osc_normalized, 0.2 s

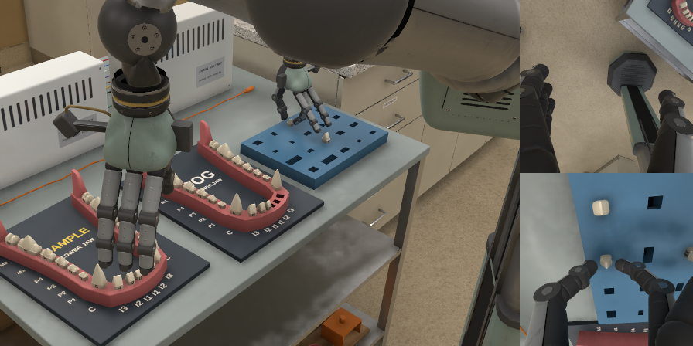R 368 -635 57, -1 0 -100, -86 51 0, 21, tips 0 -20 145, 23 102 129, 0 18 146, -23 103 129. L 425 316 403, 0 0 -100, 0 -100 0, 126, tips 0 76 145, 23 -74 147, 0 -74 147, -23 -74 147. Base. Camera 203 929 882, 13 -83 -54, -98 -18 5

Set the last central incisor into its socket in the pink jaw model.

[0.004, -0.001, -0.049, 0.000, 0.000, 0.000, 0.82, 0.000, 0.029, -0.003, 0.000, 0.000, 0.000, 0.000, -0.026, 0.000, 0.000, 0.000, 0.000, 0.000, 0.000, 0.000, 0.000, 0.000, 0.000, -1.00, 0.000, 0.000, 0.000, 0.000, 0.000, 0.000, 0.000, 0.000, 0.000, 0.000, 0.000, 0.000, 0.000, 0.000, 0.000]
